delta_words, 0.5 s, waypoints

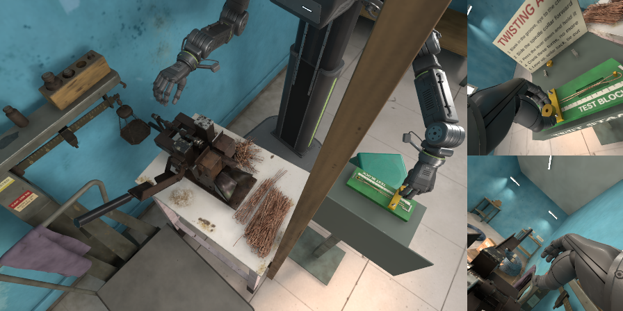R -201 639 556, -35 74 -57, -39 -67 -64, 35, tips 12 15 105, 18 63 106, 3 63 105, -10 64 102, -23 65 92. L 520 832 352, 1 100 -2, 40 1 92, 20, tips 13 -22 105, 20 -55 105, 6 -55 106, -8 -36 48, -18 -35 44. Base. Camera 925, -2 87 50, 100 2 0

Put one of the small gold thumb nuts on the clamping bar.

R right 0 tipaway 0 open 1t500499500i500501500m500500500r500500500l500500500 L down 6 close 16t500492499i500504499m499504499r500500500l500500501 B500500500
